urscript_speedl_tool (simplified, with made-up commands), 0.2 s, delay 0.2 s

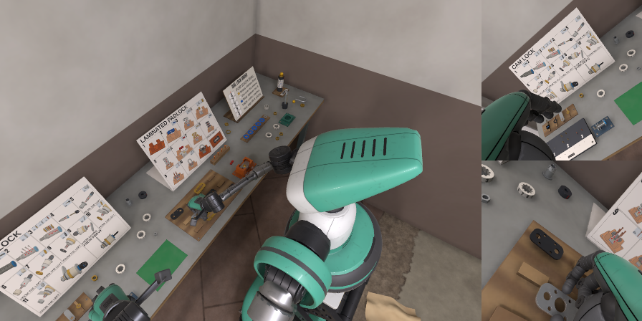R -190 1099 600, 0 100 1, -79 -1 62, 16, tips 18 25 107, 17 67 109, 6 45 64, -10 41 58, -22 41 53. L -275 746 157, 0 100 0, 82 0 -57, 96, tips 15 12 123, 21 -106 124, 4 -106 125, -13 -107 122, -28 -104 102. Base. Camera 1127, 0 77 64, 100 0 0

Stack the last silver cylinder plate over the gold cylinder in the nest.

right: speedl(in_tool([-0.153, 0.006, -0.075, 0.00, 0.00, -0.02]), a=5)
right: rq_move(252)
right: set_thumb([0.000, 0.000, 0.000])
right: set_index([0.000, 0.000, 0.000])
right: set_middle([0.000, 0.000, 0.000])
right: set_ring([0.000, 0.000, 0.000])
right: set_little([0.000, 0.000, 0.000])
left: speedl(in_tool([0.000, 0.000, 0.000, 0.00, 0.00, 0.00]), a=5)
left: rq_move(0)
left: set_thumb([0.000, 0.000, 0.000])
left: set_index([0.000, 0.000, 0.000])
left: set_middle([0.000, 0.000, 0.000])
left: set_ring([0.000, 0.000, 0.000])
left: set_little([0.000, 0.000, 0.000])
set_base([0.000, 0.000, 0.00])
